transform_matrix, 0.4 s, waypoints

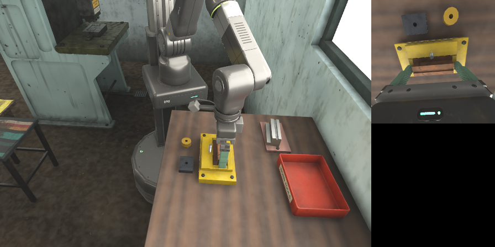R 602 -10 48, 0 0 -100, -93 38 0, 110. Camera 1046 -267 568, -73 24 -65, 31 95 0
matrix: -0.379 -0.926 -0.004 0.602 -0.926 0.379 0.003 -0.010 -0.001 0.005 -1.000 0.048; gripper: 0.110

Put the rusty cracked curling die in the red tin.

matrix: -0.379 -0.926 -0.005 0.602 -0.926 0.379 0.002 -0.010 0.000 0.006 -1.000 0.048; gripper: 0.088
